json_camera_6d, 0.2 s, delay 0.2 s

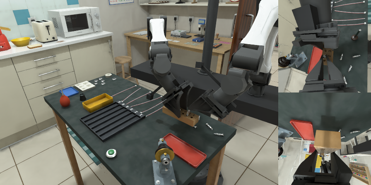R 161 77 722, 58 81 -13, 70 -40 60, 39. L 190 52 680, -54 65 53, 54 -21 82, 11. Camera 1311, -5 -88 -47
{"right": {"position": [0.161, 0.077, 0.722], "rotation": [-0.428, 0.438, 0.790, 0.695, -0.399, 0.598], "gripper": 0.039}, "left": {"position": [0.190, 0.052, 0.680], "rotation": [-0.644, -0.727, 0.238, 0.538, -0.209, 0.817], "gripper": 0.011}}

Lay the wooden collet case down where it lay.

{"right": {"position": [0.163, 0.077, 0.723], "rotation": [-0.426, 0.440, 0.791, 0.692, -0.405, 0.598], "gripper": 0.035}, "left": {"position": [0.193, 0.053, 0.681], "rotation": [-0.638, -0.733, 0.236, 0.531, -0.197, 0.824], "gripper": 0.007}}
